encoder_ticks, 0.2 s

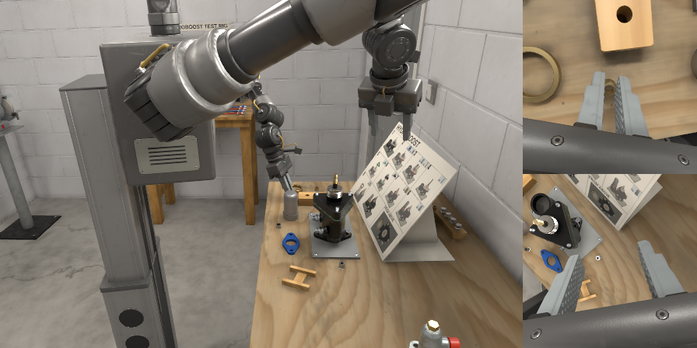R joints 123 34 -109 121 -56 8 -49, 509 -136 384, 27 33 -91, 77 -64 0, 56. L joints 65 63 -113 126 -31 -40 -82, 372 305 36, 31 -20 -93, -52 -85 1, 12. Torso joints 897. Base. Camera 155 -852 630, 9 91 -41, 99 -12 -3
3452,2439,812,3422,1409,2145,1486,56,2790,2760,767,3484,1694,1590,1118,12,897,0,0,2048

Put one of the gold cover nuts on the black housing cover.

3452,2440,812,3420,1409,2146,1483,56,2885,2740,765,3536,1574,1603,1247,0,896,0,0,2048
